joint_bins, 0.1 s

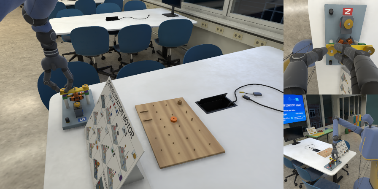R joints 122 9 -127 118 -49 15 -123, 612 52 148, 0 0 -100, 73 -68 0, 17, tips 0 -20 175, 15 18 177, -15 20 178. Torso joints 619. Base. Camera 123 -710 650, 71 42 -56, 51 -86 -1

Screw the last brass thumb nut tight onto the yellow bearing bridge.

126 129 130 128 125 127 163 2 128 128 128 128 128 128 128 128 128 129 128 128 128
